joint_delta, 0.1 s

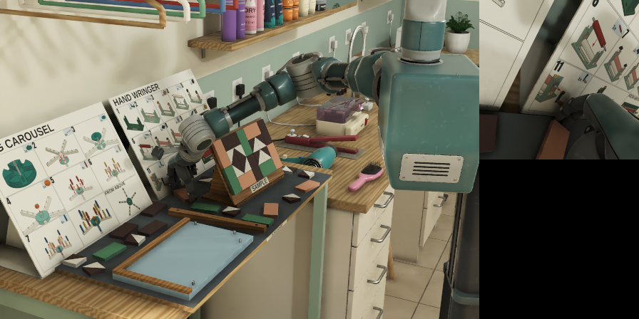R joints 72 58 -97 86 42 -75 94, 570 -406 906, -11 -9 -99, 60 -80 1, 74, tips 14 0 124, 23 91 126, 6 87 125, -10 40 66, -22 39 60. Torso joints 788. Base. Camera 245 1249 1609, 10 -93 -34, -99 -11 1

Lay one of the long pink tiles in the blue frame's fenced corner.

R498499498499498501502484t501510501i500497500m500495500r500500498l501500498
